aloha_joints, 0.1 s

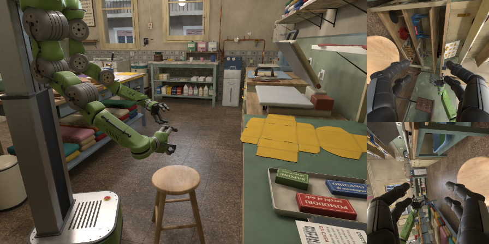R joints 30 -7 52 17 109 -94 91, 542 -180 778, 55 80 -24, -14 -20 -97, 72, tips 18 -44 147, 18 44 147, -18 44 147, -18 -44 147. L joints 31 -6 52 15 108 -95 91, 542 190 778, 55 -79 -25, 14 -20 97, 72, tips 18 44 147, 18 -44 147, -18 -44 147, -18 44 147. Torso joints 695. Base. Camera 441 -1201 1218, 15 93 -33, 99 -16 0
[0.538, -0.110, 0.907, 0.258, 1.889, -1.663, 1.581, 0.57, 0.018, 0.044, 0.147, 0.018, -0.044, 0.147, -0.018, -0.044, 0.147, -0.018, 0.044, 0.147, 0.517, -0.130, 0.901, 0.291, 1.895, -1.647, 1.587, 0.57, 0.018, -0.044, 0.147, 0.018, 0.044, 0.147, -0.018, 0.044, 0.147, -0.018, -0.044, 0.147, 0.695, 0.000, 0.000, 0.000]

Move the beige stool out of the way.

[0.540, -0.100, 0.888, 0.261, 1.890, -1.662, 1.574, 0.57, 0.018, 0.044, 0.146, 0.018, -0.044, 0.146, -0.018, -0.044, 0.146, -0.018, 0.044, 0.146, 0.516, -0.117, 0.883, 0.285, 1.896, -1.644, 1.574, 0.57, 0.018, -0.045, 0.147, 0.018, 0.044, 0.147, -0.018, 0.044, 0.147, -0.018, -0.044, 0.147, 0.667, 0.000, 0.000, 0.000]
